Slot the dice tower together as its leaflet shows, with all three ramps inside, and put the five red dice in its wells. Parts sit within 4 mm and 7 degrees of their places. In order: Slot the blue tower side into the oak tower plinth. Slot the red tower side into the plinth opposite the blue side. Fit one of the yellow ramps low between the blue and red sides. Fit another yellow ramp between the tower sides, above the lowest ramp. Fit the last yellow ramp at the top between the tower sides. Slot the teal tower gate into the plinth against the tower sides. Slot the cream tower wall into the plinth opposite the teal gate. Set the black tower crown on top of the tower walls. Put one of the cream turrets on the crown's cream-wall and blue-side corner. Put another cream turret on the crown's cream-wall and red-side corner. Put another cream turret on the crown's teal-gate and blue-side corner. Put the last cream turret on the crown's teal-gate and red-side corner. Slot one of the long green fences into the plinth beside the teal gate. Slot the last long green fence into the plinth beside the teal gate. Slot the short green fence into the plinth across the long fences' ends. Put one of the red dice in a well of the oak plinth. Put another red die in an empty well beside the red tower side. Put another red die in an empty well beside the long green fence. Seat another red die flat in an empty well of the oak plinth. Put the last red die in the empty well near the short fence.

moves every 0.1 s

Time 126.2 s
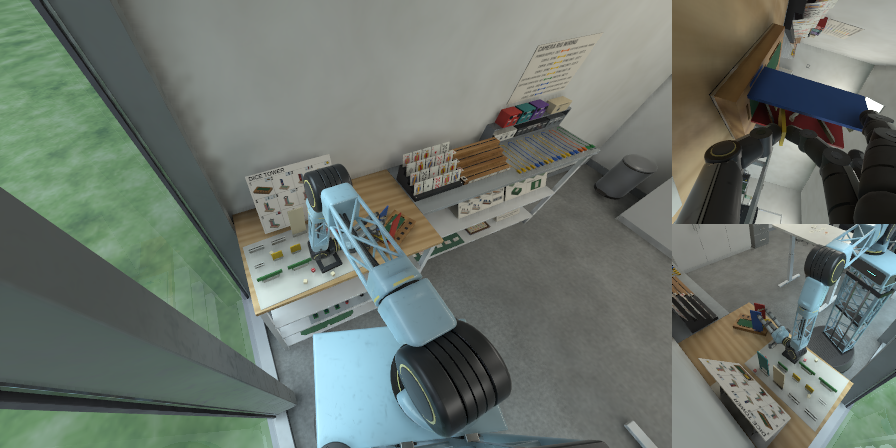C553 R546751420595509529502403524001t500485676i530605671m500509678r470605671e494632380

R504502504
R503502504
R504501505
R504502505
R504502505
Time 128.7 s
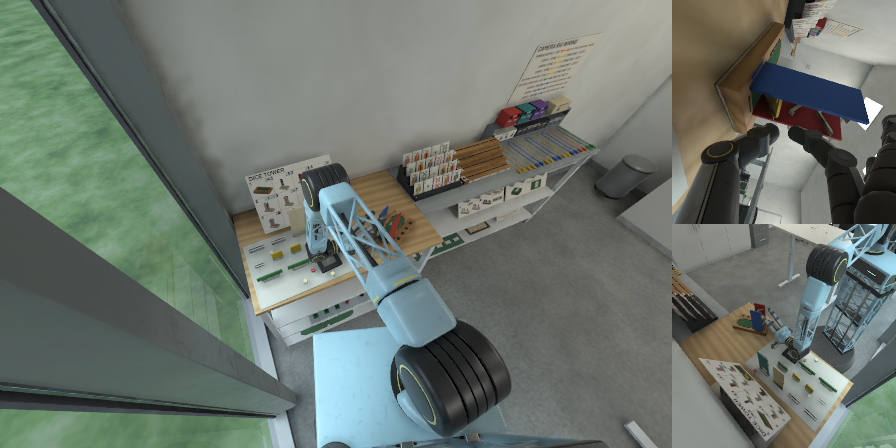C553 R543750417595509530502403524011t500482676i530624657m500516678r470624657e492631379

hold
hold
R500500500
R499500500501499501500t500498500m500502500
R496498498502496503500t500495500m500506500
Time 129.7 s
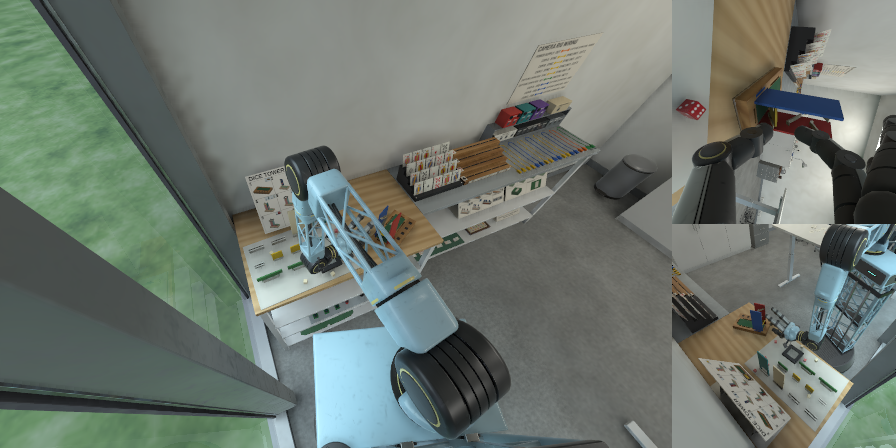C553 R529744415575527560518404520028t500473676i530624657m500525678r470624657e485613374

R443474487500470523500
R441475485498470522500e496443482
R441476484496470522500
R441478483494470521500
R441480482492471520500
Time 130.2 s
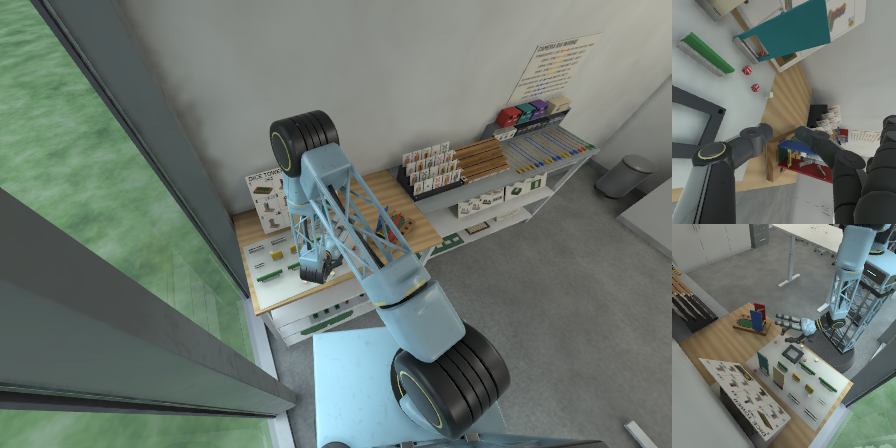C553 R498733407522551583537416541029t500473676i530624657m500525678r470624657e483585365

R442482482491471519500
R443485484489471518500
R444487484488472517500
R446491486486472515500
R447494487485472513500
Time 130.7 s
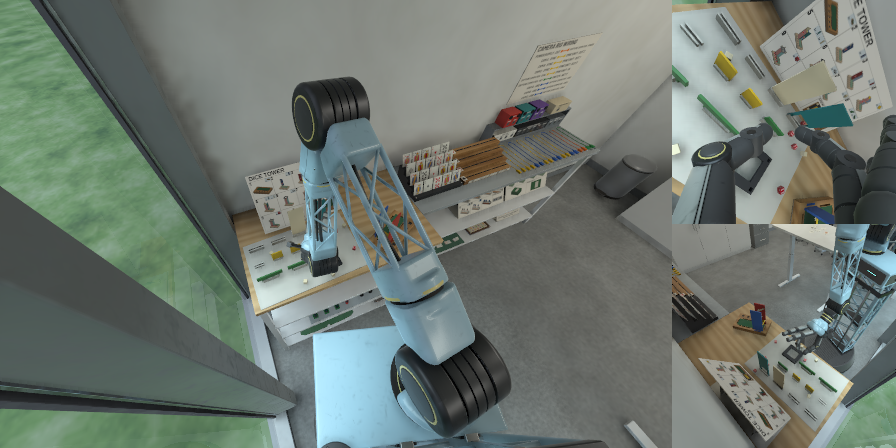C553 R468727398469566569531438573029t500473676i530624657m500525678r470624657e497568364

R451498491484473512500
R455502495484475510500
R460506499484476509500
R467509502486478507500
R477510507488482505500
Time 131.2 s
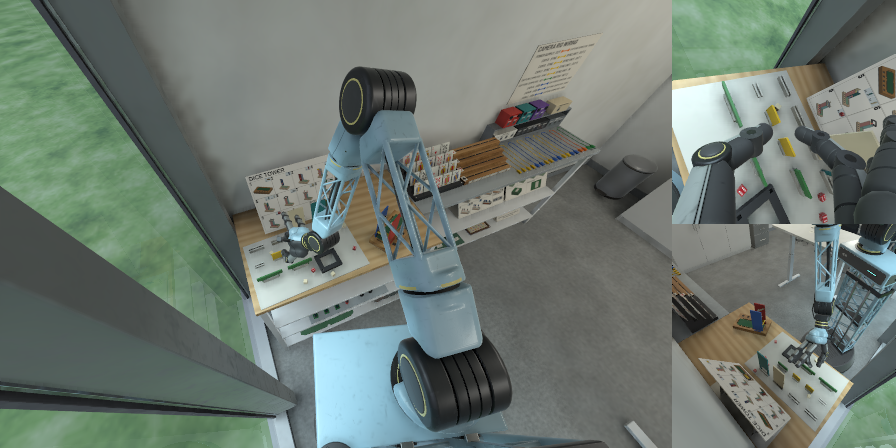C553 R446729394439572532504462593029t500473676i530624657m500525678r470624657e519567372

R484511509490485503500
R487512509491487503500
R487513509491488503500e561543526
R489513510491489503500e564550525
R493511509493491502500e562552520
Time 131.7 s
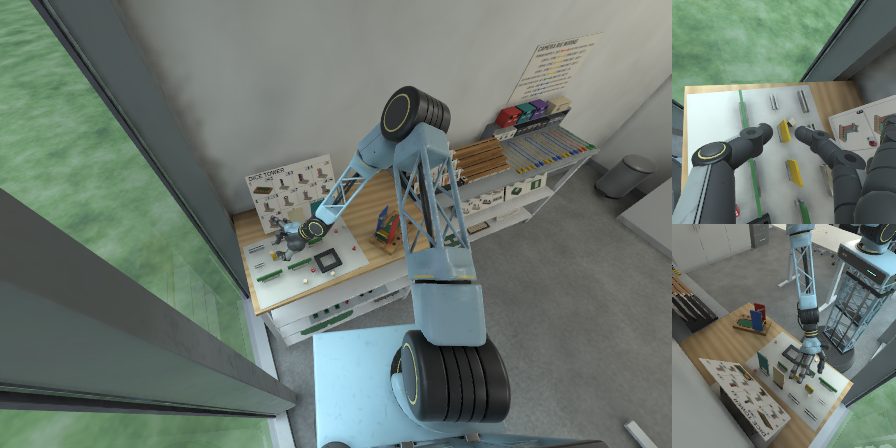C553 R439736396433574507485477596029t500473676i530624657m500525678r470624657e543583383

R497509510495494501500e560551515
R499508509497495500500
R498508507497495500500
R498508507496495501500
R499507509496496501500
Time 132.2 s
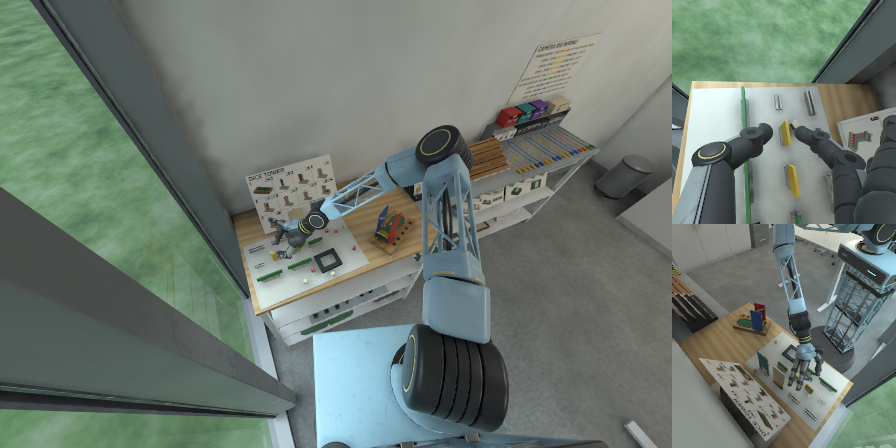C553 R438740399433574496476484596029t500473676i530624657m500525678r470624657e570611388

R500506509497496501500
R498506506497496501500
R497508505496495500500
R498508506496495500500e507535497
R498509505496495500500
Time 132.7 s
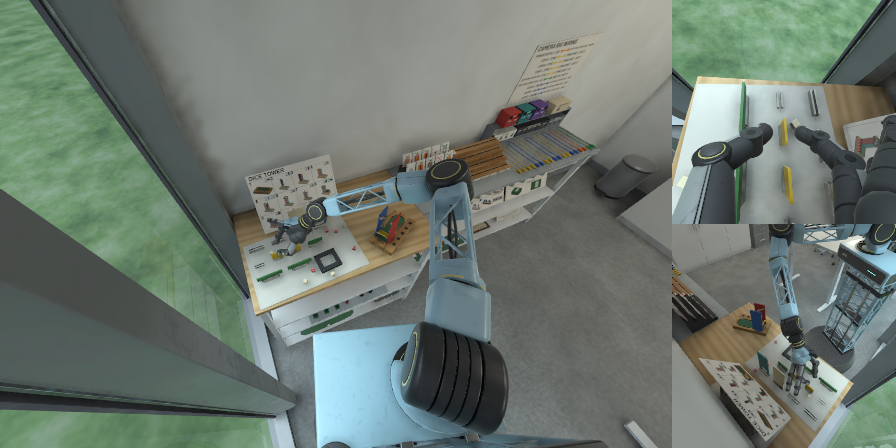C553 R437743402433573486468489594029t500473676i530624657m500525678r470624657e581635386

R498518509497497501500
R499528512498498500500
R500527511499499500500
R500519506
R500510501
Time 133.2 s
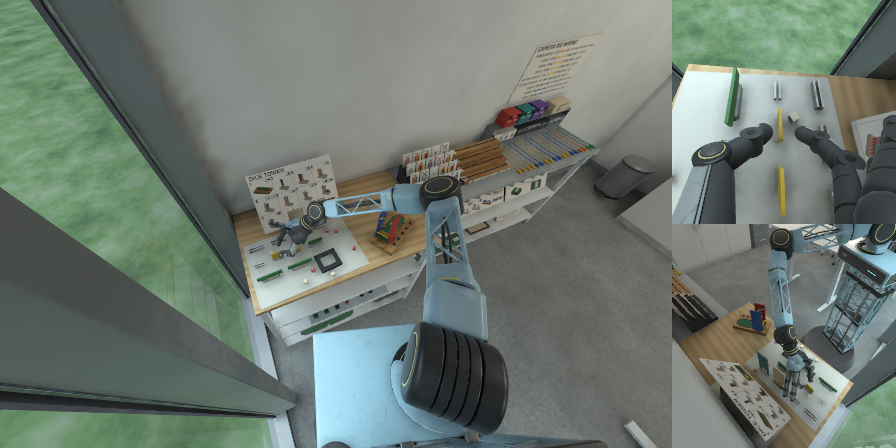C553 R437754406434572481465492593029t500473676i530624657m500525678r470624657e580650385

R501504501
R500501500
hold
hold
hold
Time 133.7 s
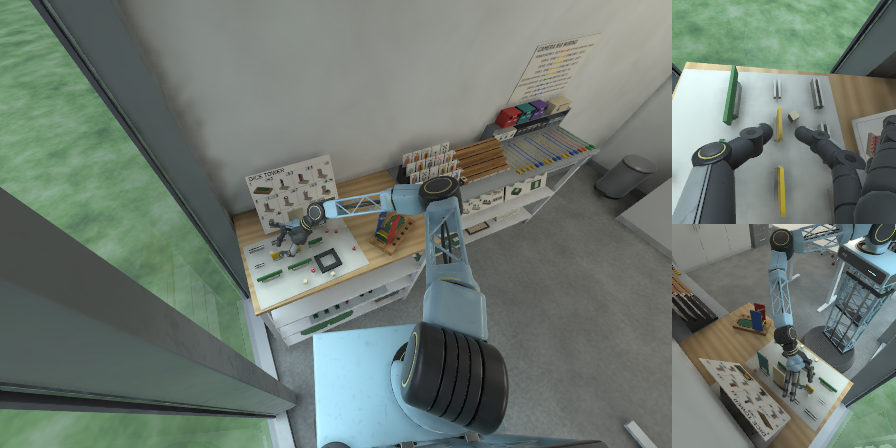C553 R437754406434573482465492593029t500473676i530624657m500525678r470624657e580650385

hold
R499505498t500503500m500497500
R499511497500499500500t500505500m500496500
R499517497m500496500
R499517499t500505500m500496500e498518497
R500513500t500505500m500496500e500514497
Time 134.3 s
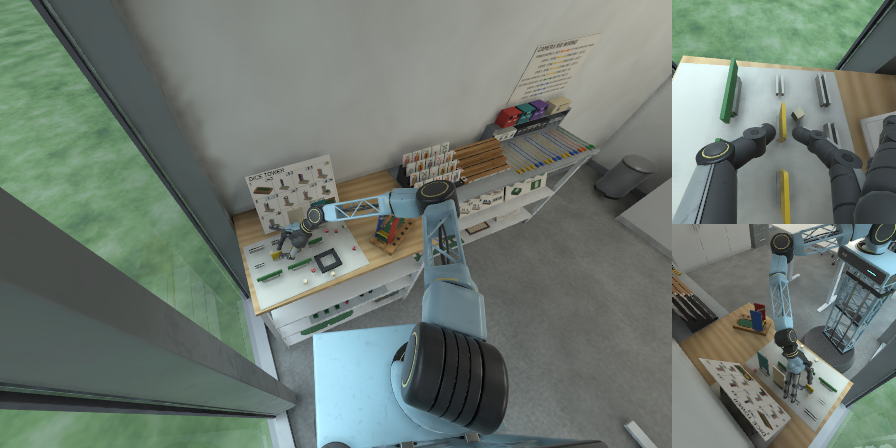C553 R437760405434573481464492593020t500477676i530624657m500521678r470624657e579655385

R500508500t500505500m500496500e500508498
R501503500500500500500t500505500m500496500e499501500
Rt500505500m500496500
Rt500505500m500496500
R500499500t500505500m500495500
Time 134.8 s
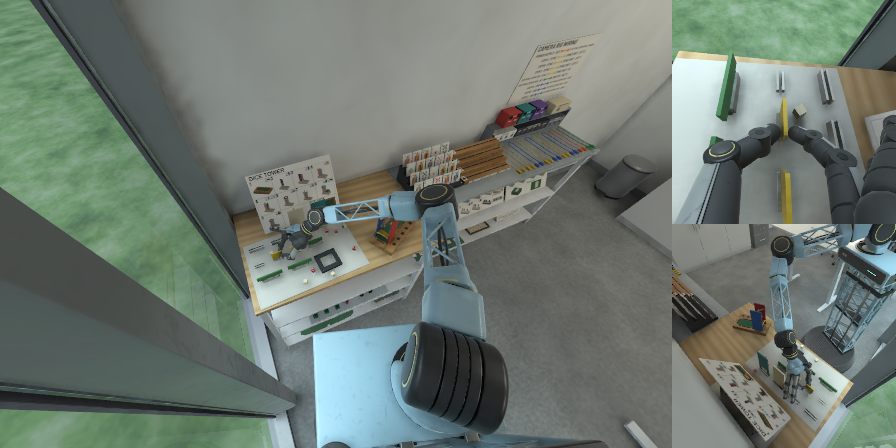C553 R437762405434572481464492593007t500484676i530624657m500515678r470624657e579657384

Rt500505500m500495500
Rt500505500m500495500
Rt500501499m500498499
Rt500503498i500496504m500494497r500496504
Ri500493506r500493506
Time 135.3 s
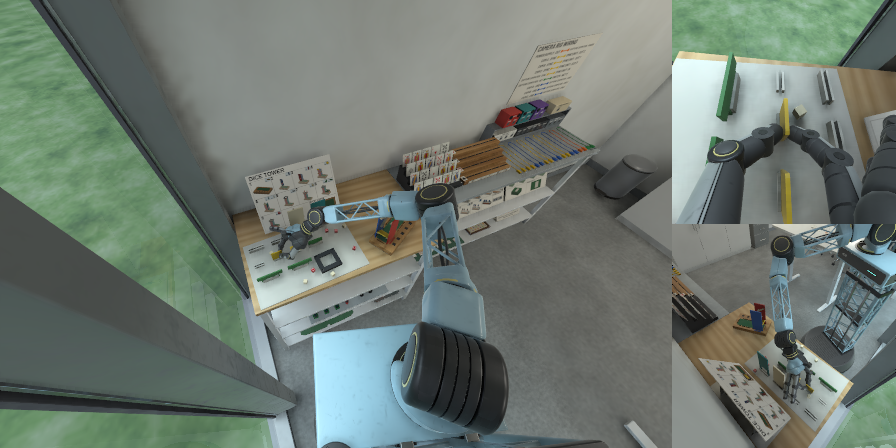C553 R437762405434572481464492593002t500487676i530624658m500512678r470624658e579657384

Rt500505498i500493506m500493497r500493506
R500498500i500493506r500493506
R500496500i500493505m500494498r500493505
R500490500
R500484500
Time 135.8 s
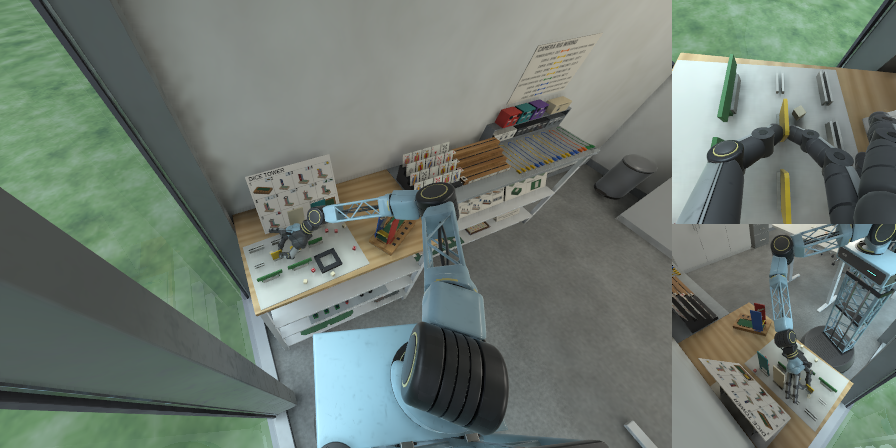C553 R437760405434573481464492593001t500488676i530612667m500512678r470612667e579655385

R500481500i500496502r500496502
R500483500i500495503m500493498r500495503
R500489500
R500495499i500495503r500495503
hold
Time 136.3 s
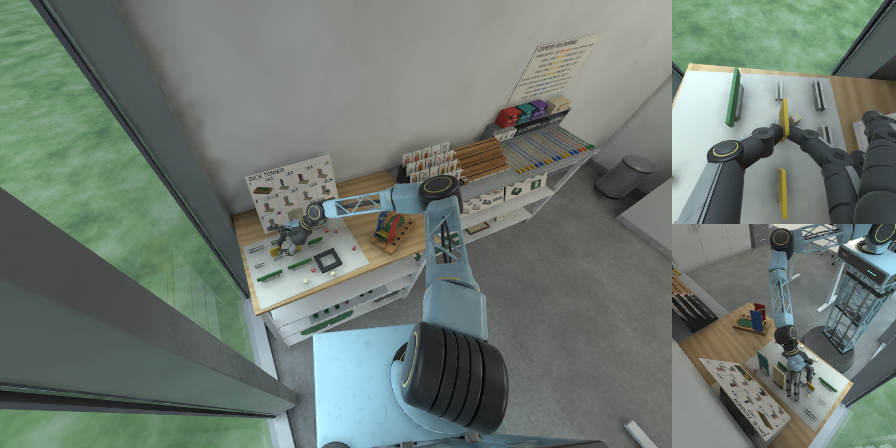C553 R437754405434573481464492593001t500488676i530607670m500512678r470607670e580649386

hold
hold
hold
Re493488504
Re490477506
Re486475507
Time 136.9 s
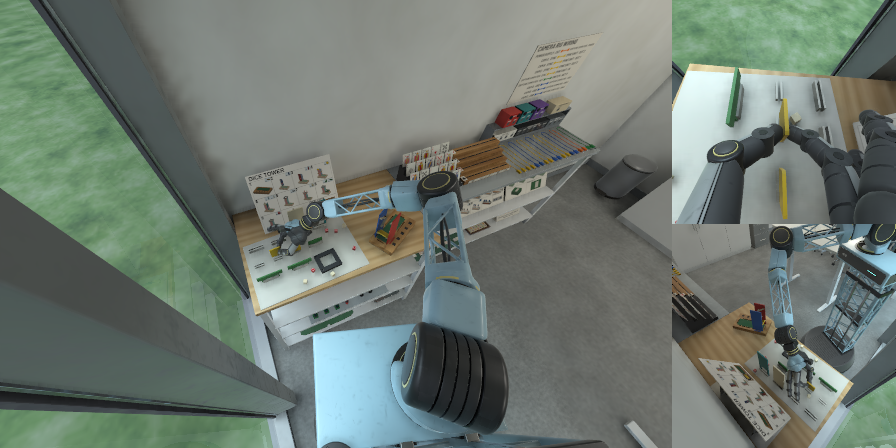C553 R436753405434572481464492593001t500487676i530604672m500512678r470604672e578645387

Re486478506
Re487478505
Re486480505
Re487481504
R500499500e488481503
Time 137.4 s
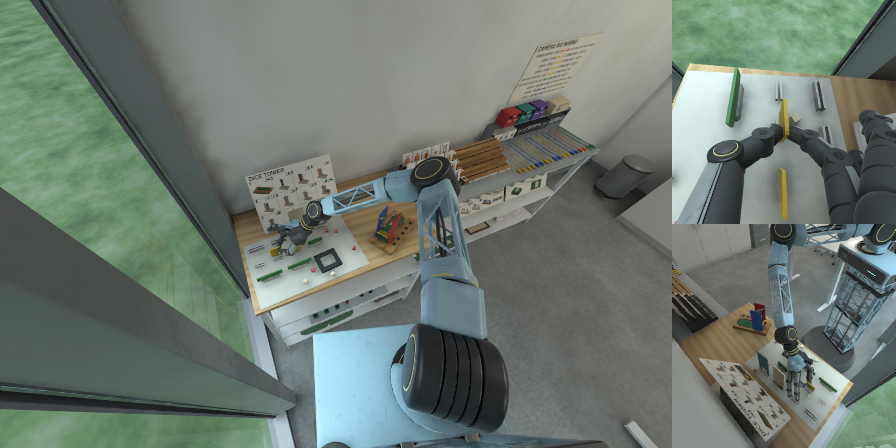C553 R437753405434572481464492593001t500487676i530604672m500512678r470604672e571635389

Re487482503
Re487484503
Re488487503
hold
hold
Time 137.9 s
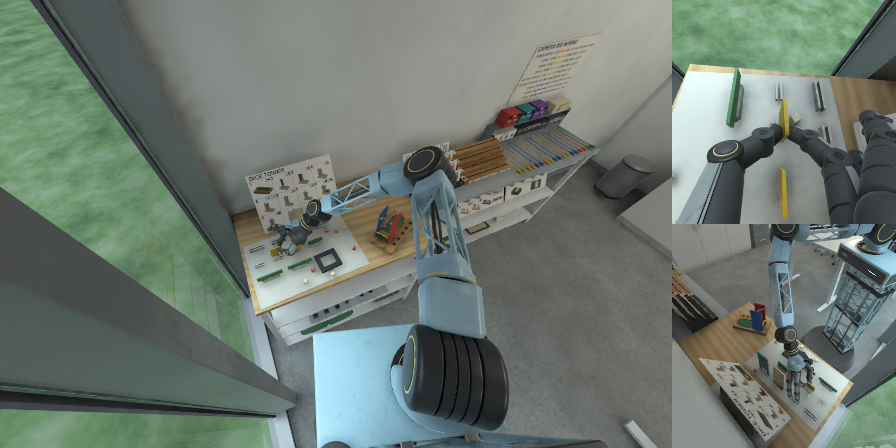C553 R437754405434572481464492593001t500487676i530604672m500512678r470604672e566628390

hold
hold
hold
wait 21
R500499499
R503494495504498501500
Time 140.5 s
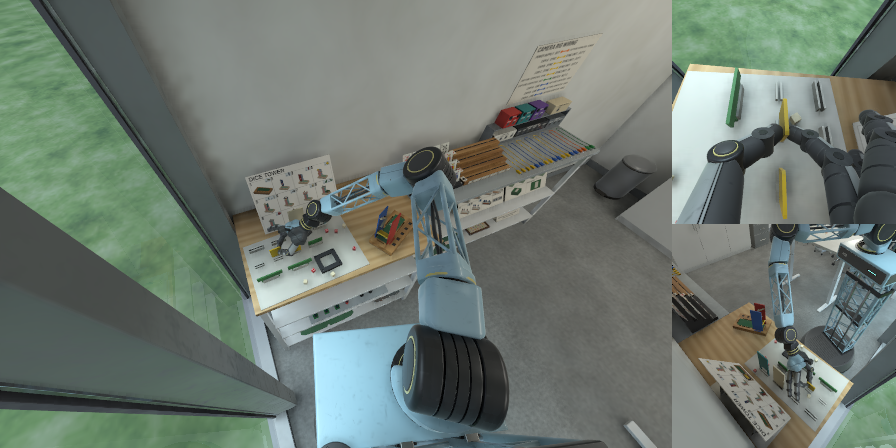C553 R437754405434572481464492593001t500487676i530604672m500512678r470604672e566628390

R508487491508496502500
R520482484512494503500
R530479480514493504500e522460493
R540476482515493505500e514443491
R547472488516493505500e512437488
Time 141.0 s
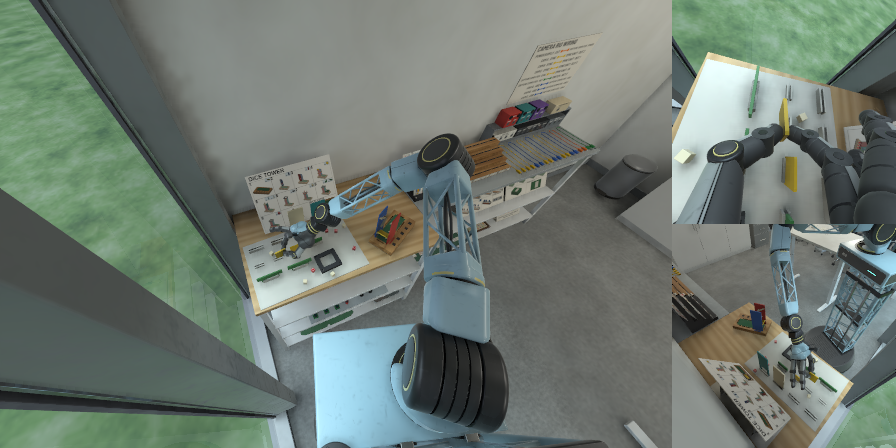C553 R445746399431572488458474587001t500487676i530604672m500512678r470604672e573615388

R559466494518492506500e519428482
R577457501522491507500e514410476
R592448510526490509500e486386471
R603440522529490511500e462371466
R611434536533490513500
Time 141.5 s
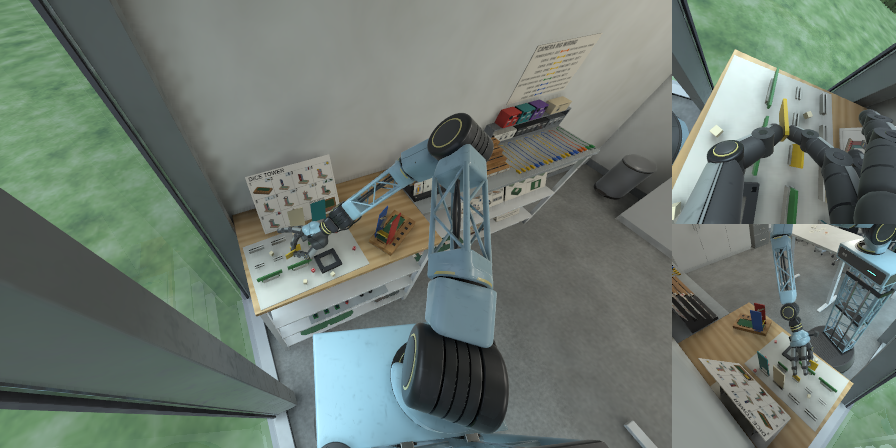C553 R459739393430569486450465579001t500487676i530604672m500512678r470604672e575598385

R617425555536492516500
R620420569538494518500
R618423574537494518500e527430461
R608434570532494516500e535456468
R589453556523493512500e537484479
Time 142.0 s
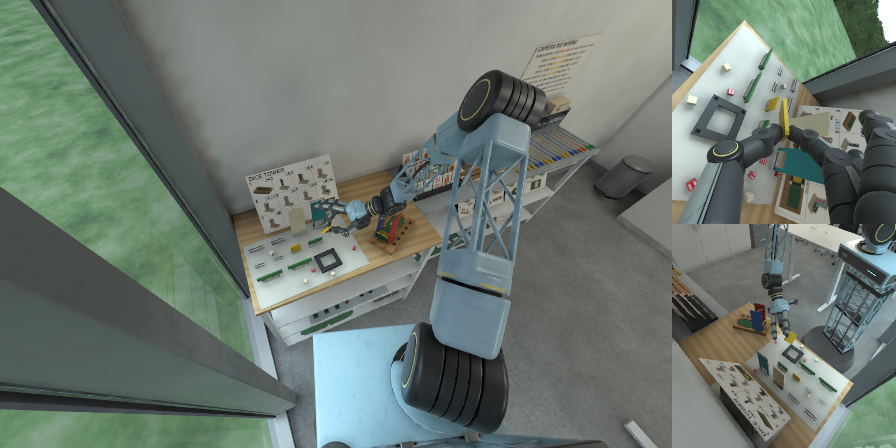C553 R500714414418557503453429552001t500487676i530604672m500512678r470604672e582570372

R564476540514493509500e534508491
R554485536511493509500e532518497
R557488536511494509500e532524499
R560492536511494509500e533532501
R558498536511493510500e533541503
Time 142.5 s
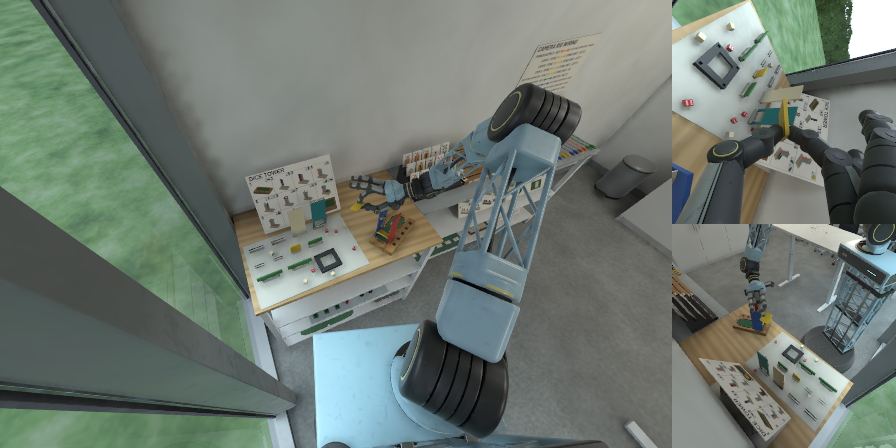C553 R530705434410543505460413529001t500487676i530604672m500512678r470604672e597577369

R555503534511493510500e537550502
R553508531510494510500
R552514527509494509500t500504499m500492497
R550519524509494509500
R542524519509495509500
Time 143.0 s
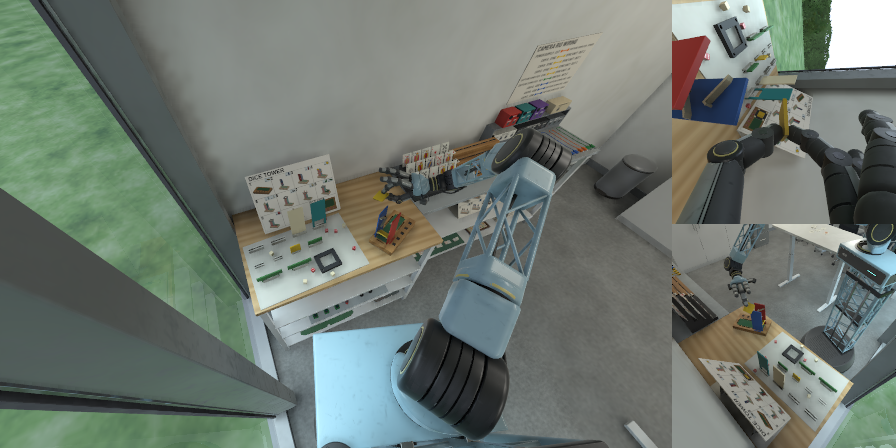C553 R557708449404528500472404508001t500487676i530604672m500511678r470604672e612604371

R537527514508496509500
R532527510507496508500
R527528506506496507500
R521529502506496507500
R517529498505496507500
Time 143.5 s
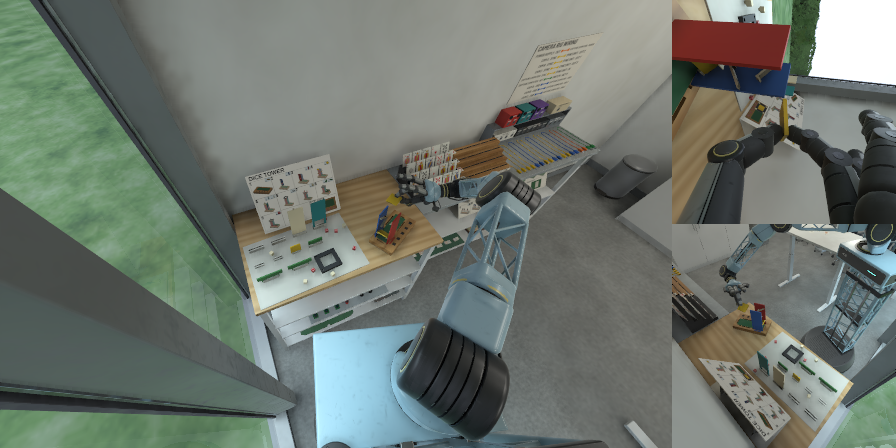C553 R572721453401515495485401494001t500487676i530604672m500511678r470604672e616637371

R515529497505497507500
R511529494505497507500
R506529490505496507500
R502526487505496507500
R498520487503497505500
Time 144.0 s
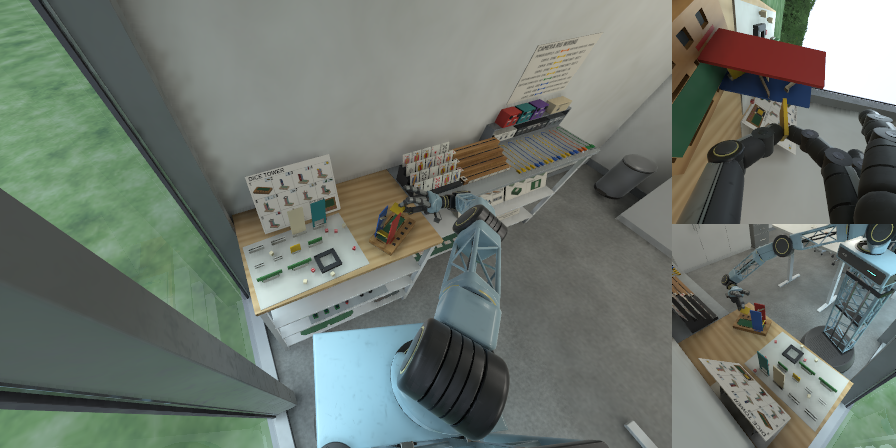C553 R577734450401504490498401484001t500487676i530604672m500511678r470604672e609667368

R496512489502498503500
R497504494
R498503497
hold
hold
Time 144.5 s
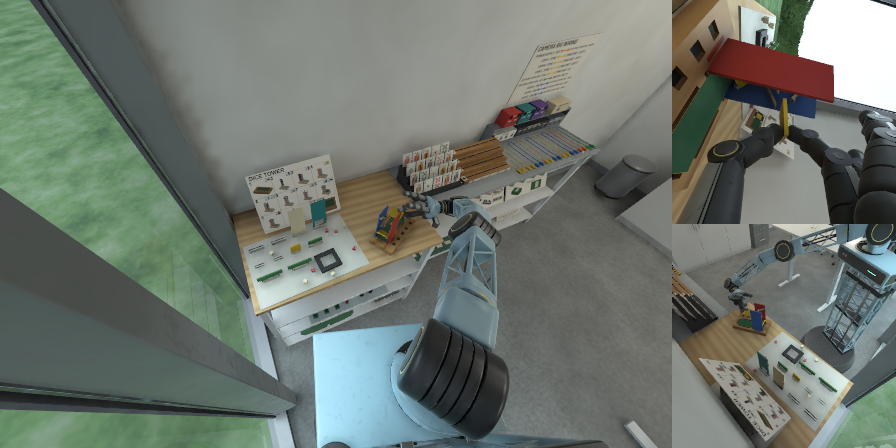C553 R577737447401501488501402482001t500487676i530604672m500511678r470604672e608671367

hold
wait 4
R499499500
R497499499499501499500
R496499498499502498500
R496499497
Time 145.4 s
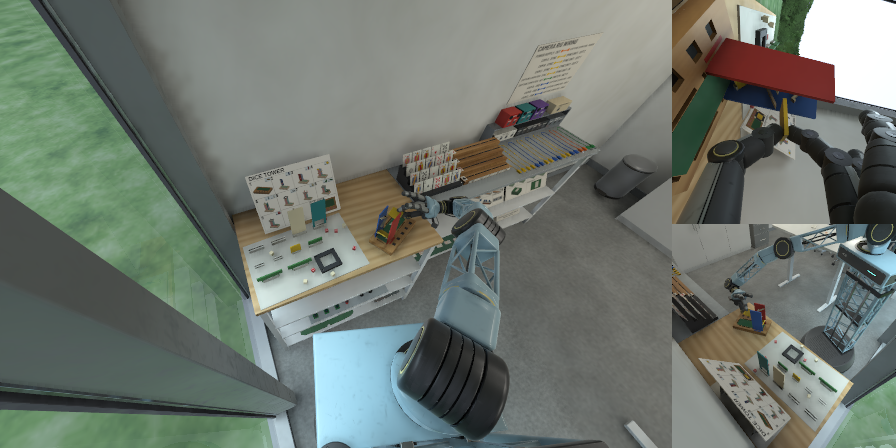C553 R576737447401502490499401483001t500487676i530604672m500511678r470604672e610666367

R497500497
R496501497500500500500
R497502496
R497502495
R497502495
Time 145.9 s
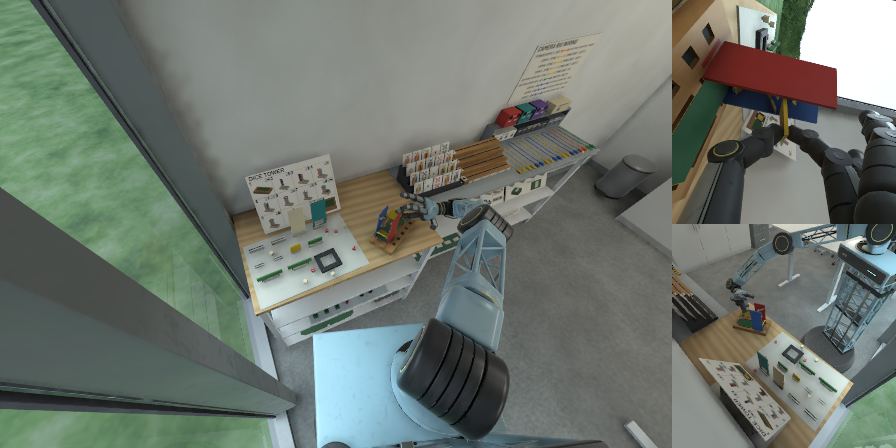C553 R574738445401503490499401483001t500487676i530604672m500511678r470604672e613662367

R496501495
R496501495
R497501495e501492501
R497502495e500493502
R496502495
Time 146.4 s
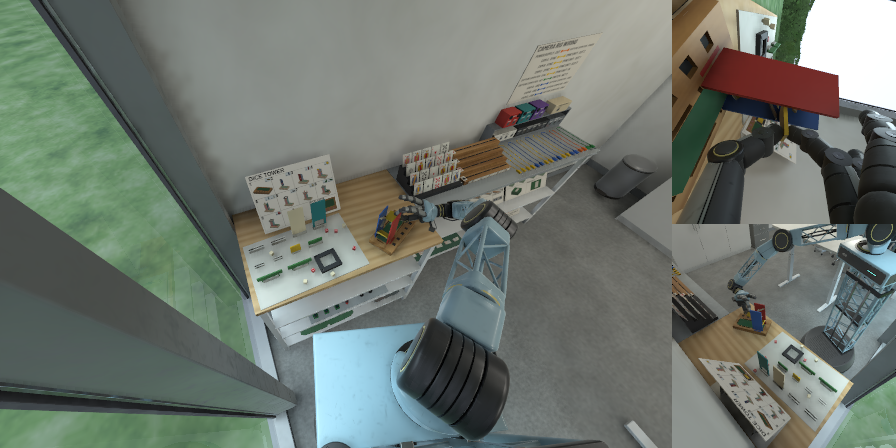C553 R572739443401503490499401483001t500487676i530604672m500511678r470604672e614659368

R496502495
R497501495
R497501495
R496501495
R496501495
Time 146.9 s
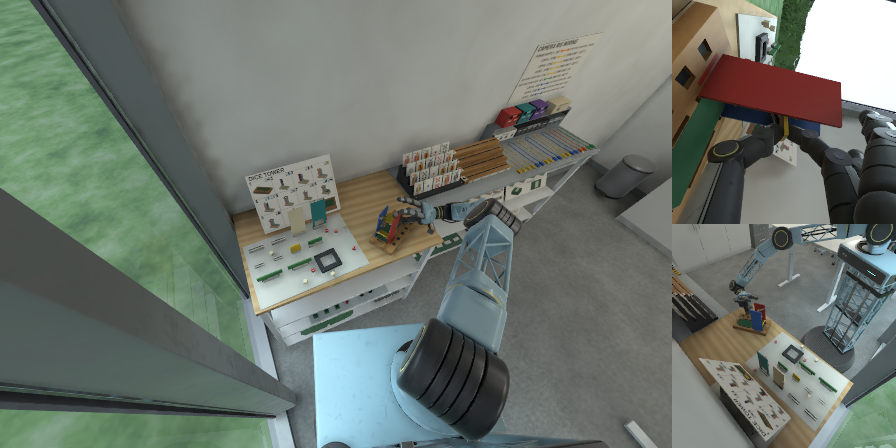C553 R570739440401503490499401483001t500487676i530604672m500511678r470604672e615656368

R497501496
R498501498
hold
hold
Rt500502499m500496498
Rt500501500m500499500
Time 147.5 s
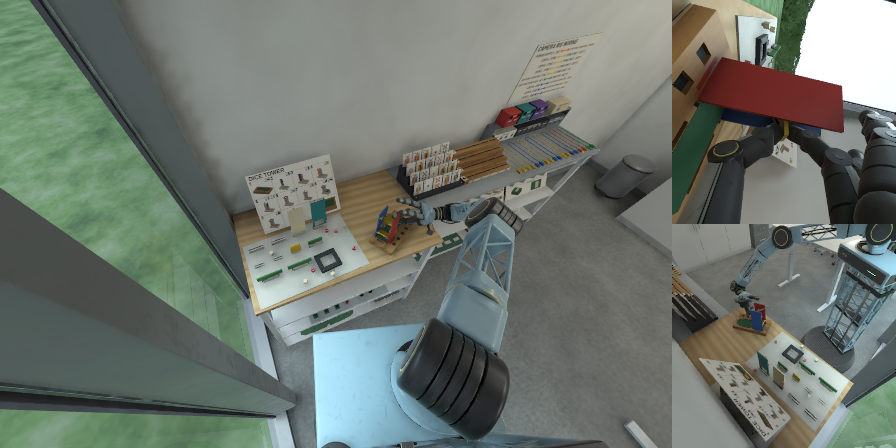C553 R569740439401503490499401483001t500487676i530604672m500511678r470604672e616655368

Rt500499500m500501500
hold
Rt500499500m500501500
Rt500498500
Rt500495500m500504500
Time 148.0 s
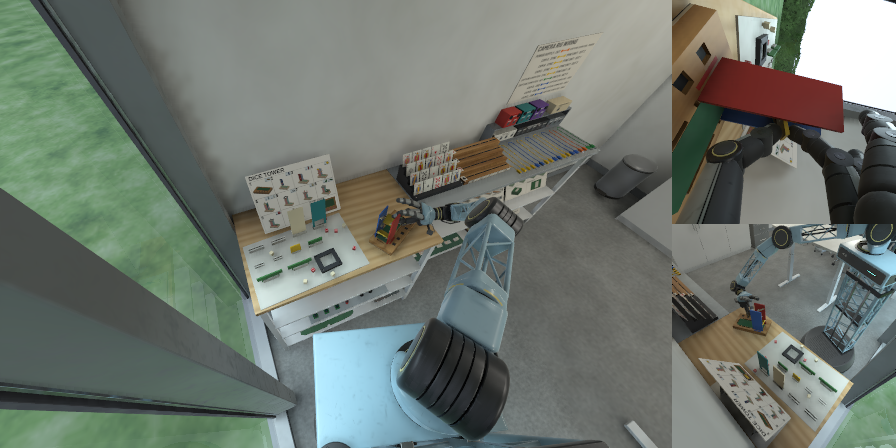C553 R569740439401503490499401483005t500485676i530604672m500513679r470604672e616655368

hold
Ri500504498m500502500r500504498
Ri500511493r500511493
R503499503i500515490r500515490
R508497510t500500499i500514490r500514490
